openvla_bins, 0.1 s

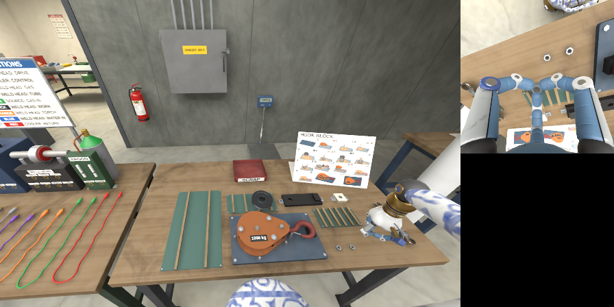R 551 315 662, -1 80 61, -71 -43 56, 12, tips 0 -14 132, 12 6 132, -12 7 132. Base. Camera 743, 0 -80 -60

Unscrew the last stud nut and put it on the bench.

133 138 134 128 148 145 0 128 128 128 128 128 128 128 128 128 128 128 128
